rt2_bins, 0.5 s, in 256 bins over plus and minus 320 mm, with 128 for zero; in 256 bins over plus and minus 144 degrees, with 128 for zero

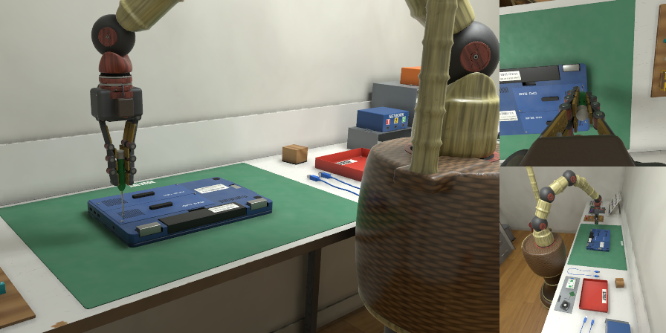R 466 517 136, -1 0 -100, 7 100 0, 13. Base. Camera -498 965 448, 74 -61 -27, -63 -78 2

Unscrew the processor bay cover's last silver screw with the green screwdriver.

0 128 129 128 128 128 73 255 128 128 128
